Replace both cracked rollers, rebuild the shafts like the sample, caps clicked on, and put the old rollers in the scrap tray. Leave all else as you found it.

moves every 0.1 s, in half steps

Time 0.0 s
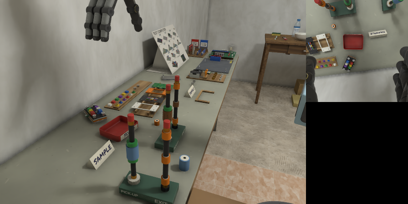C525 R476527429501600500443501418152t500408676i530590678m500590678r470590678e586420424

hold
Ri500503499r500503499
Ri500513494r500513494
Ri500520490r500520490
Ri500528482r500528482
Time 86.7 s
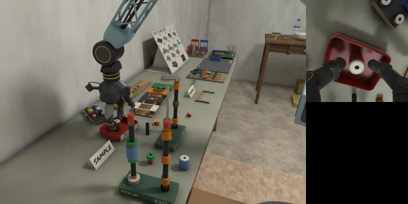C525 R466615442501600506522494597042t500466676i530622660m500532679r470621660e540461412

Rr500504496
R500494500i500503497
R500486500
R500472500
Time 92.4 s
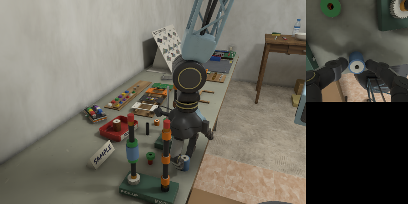C525 R526616389503600505557494582031t500471676i530625657m500525678r470625656e562437380

Rt500505500m500495500
Rt500501500m500499500
R500498500t500503499i500498502m500493498r500497503
R501492499t500507497i500493506m500487495r500493506
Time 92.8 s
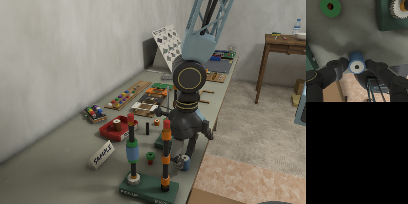C525 R526616389503600505557494582028t500473676i530624658m500524678r470624658e562437380

R501482496t500509497m500485494r500493506
R501458499i500492506m500486495r500492506
R500434500t500510497i500492506m500486495r500492506
R500412503i500492506r500492506
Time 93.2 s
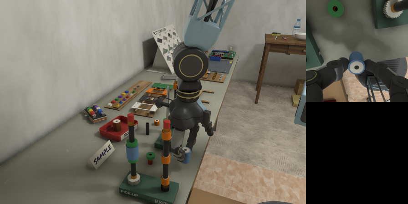C525 R526606388503600505557494582026t500473676i530614665m500522677r470614665e568432380

R499398504i500492505r500492505e581440515
R496392510i500492505r500492505
R495394517500498500500i500492505r500492505
R492406520501488499500i500492505r500492505
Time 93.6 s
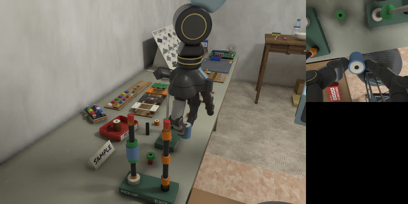C525 R525585391503600505556495583026t500474676i530605672m500522677r470605671e585420384

R489418523501476499500i500492505r500492505
R489430526501468499500
R490438527500464500500
R490442527500464500500
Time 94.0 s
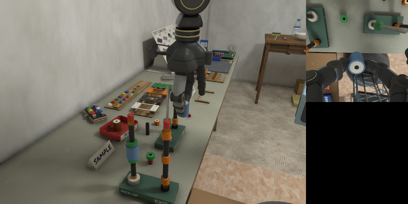C525 R523571396502600506536494593026t500474676i530598676m500522677r470598675e596414389

R488444530500462500500i500501499
R486444531501462499500
R488446533501462499500
R486448534500464500500i500498500r500500499
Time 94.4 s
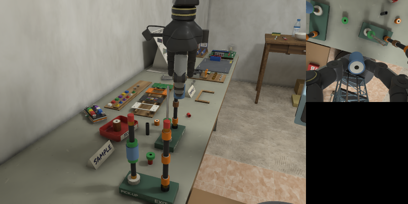C525 R520560402500600506510494599026t500474676i530599675m500522677r470598676e603411394

R486450534500464500500
R486450537500462500500i500496501
R485450536500462500500r500497501
R485450536500464500500
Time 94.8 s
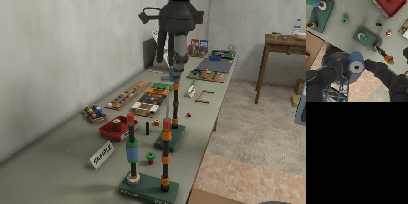C525 R517549409499600506484494599026t500474676i530595676m500522677r470596675e609409398

R486452534501464499500
R488462527500464500500
R490476521500468500500
R493490518500478500500
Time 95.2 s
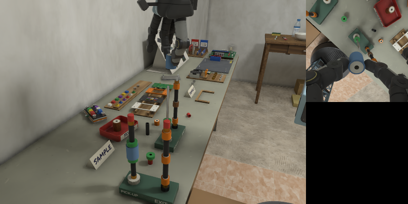C525 R515543414498600505461494592026t500474676i530594676m500522677r470595676e612408401

R495500517500488500500
R496516513500494500500
R499524507
R500520503
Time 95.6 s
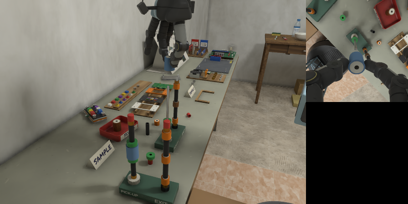C525 R514546416498600505457495590026t500474676i530594676m500522677r470595676e610408401

hold
hold
R500500500
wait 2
R500516500
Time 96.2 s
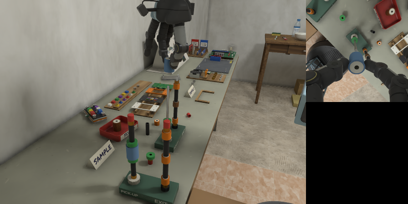C525 R514547416497600505458494590026t500474676i530594676m500522677r470595676e609409401

R499534501
R499550501499500499500
R499550501497500500500
R501542501
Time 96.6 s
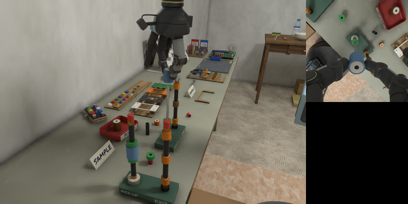C525 R514556417498600504458496590026t500474676i530594676m500522677r470595676e603411402

R501528499
R501518499
R500516500
R499522501
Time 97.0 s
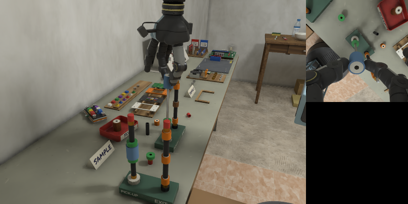C525 R514560417498600504458495590026t500474676i530594676m500522677r470595676e600412402

R500534500
R500546500
R500556500
R501562499
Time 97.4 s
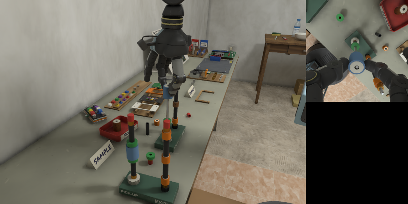C525 R514570417498600504458496590026t500474676i530594676m500522677r470595676e594414402

R501562499
R500560500
R500562500
R501560501
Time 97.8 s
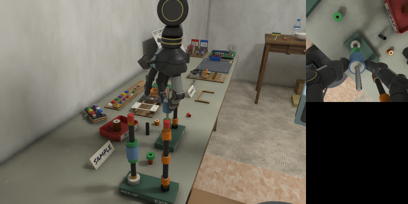C525 R514583417498600504458496590025t500474675i530594676m500523677r470595676e584419402

R501552501
R500536500
R500522500
R500508500
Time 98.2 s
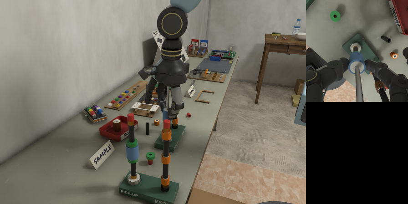C525 R514590417498600504457496590025t500474675i530594676m500523677r470595676e578423402

R500502500
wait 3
Rt500505498m500493498
Rt500501500m500499500
Rt500499500m500501500
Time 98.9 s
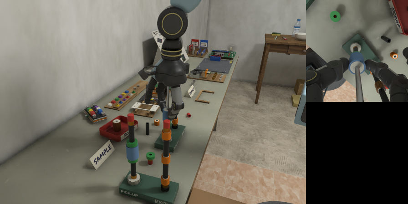C525 R514589417498600504458495590027t500474675i530594676m500524678r470595676e578423402

Rt500499500
Rt500499500m500500499
Rt500498500i500502499m500501500r500502499
Rt500494500i500504498m500505500r500504498
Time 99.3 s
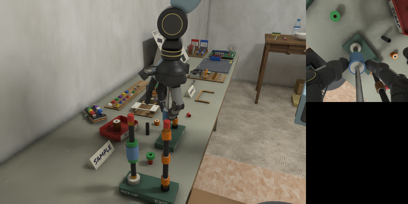C525 R514590417498600504458495590030t500472676i530595676m500525677r470595676e577423402

Rt500493500i500516491m500507500r500515492
Rt500495500i500520489r500520488
Ri500517490m500503500r500519488
Ri500515490r500516489
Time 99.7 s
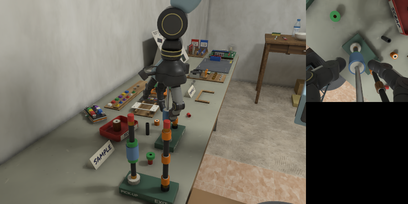C525 R514590417498600504458495590042t500466676i530615665m500531677r470616664e577423402

Ri500510492r500509493
Ri500507494r500506495
hold
Ri500502498
R501498499t500501500r500502499
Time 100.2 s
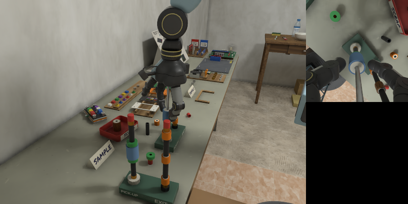C525 R514590417498600504458495590042t500466676i530624658m500531677r470624658e577423402

R501484499m500499500
R501466501t500504499i500498502m500494499r500497503
R501442501t500502500i500501500m500498500r500499500
R501428501t500503500i500500501m500497500r500501499
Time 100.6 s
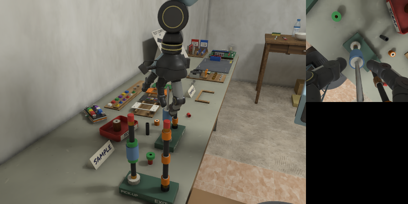C525 R514584417497600504458495590037t500468675i530624658m500528677r470622659e582420402

R500418500t500500501i500501499m500501501
R500418500m500501501r500505496
R500420500t500499500i500502498
R499424499r500502498
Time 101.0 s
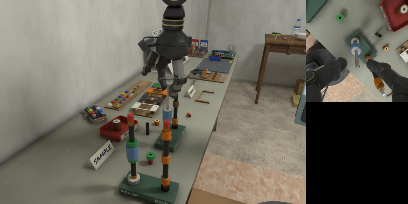C525 R514567417497600504458495590038t500468676i530621660m500529678r470624657e595414402

R493440490
R487462476
R473490454
R461508434501500499500
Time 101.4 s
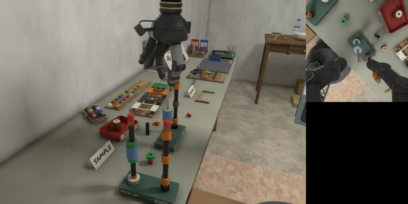C525 R511558412497600504458495590038t500468676i530623658m500529678r470624657e599412400

R454528421
R452540420
R460562435501500501500
R471582452
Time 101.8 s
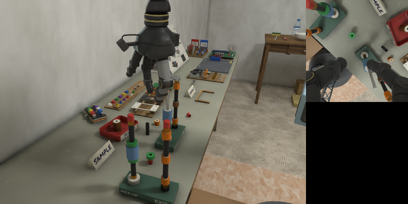C525 R502566397498600505458494590038t500468676i530623658m500529678r470624657e588417394

R484598473
R493604490
R500606500
R501606501
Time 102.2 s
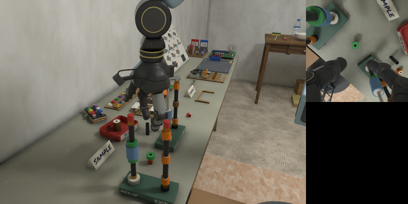C525 R500587394498600506458494590038t500468676i530623658m500529678r470624657e573426390

R501600501
R501590501
R501568501
R501546501
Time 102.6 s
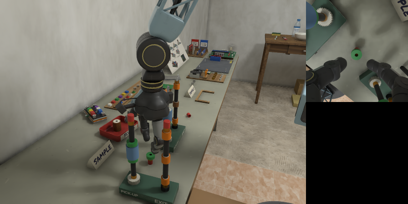C525 R500605393498600506458494590038t500468676i530623658m500529678r470624657e561436389

R501520501
R500506500
hold
hold
hold
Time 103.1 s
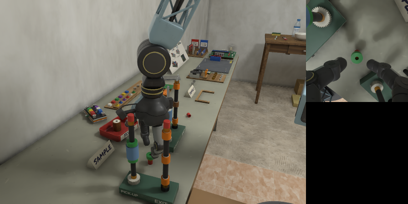C525 R500608393497600505458494590038t500468676i530623658m500529678r470624657e559438389

R501510501
R501522501
R501530501
R499530501
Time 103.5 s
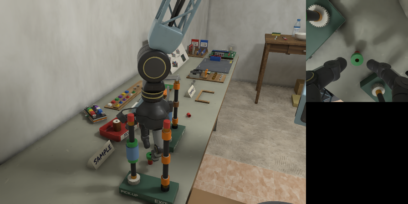C525 R500612394498600506458494590038t500468676i530623658m500529678r470624657e557440388

R500524500
R500520500
hold
hold
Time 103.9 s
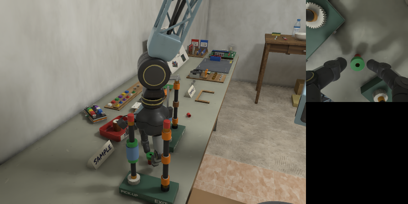C525 R500616394498600506458494590038t500468676i530623658m500529678r470624657e554443388

hold
Rt500503500i500501499m500496500
R500498500t500505500m500495500
Rm500495500
Rt500505500i500502498m500495500
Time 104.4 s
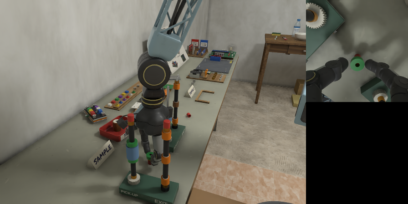C525 R500615394497600506458494590030t500472676i530622659m500525678r470624657e555443388

Rt500505500m500495500
Rm500495500
Rt500504500m500495500
R501498501t500502499i500502498m500495498r500499501
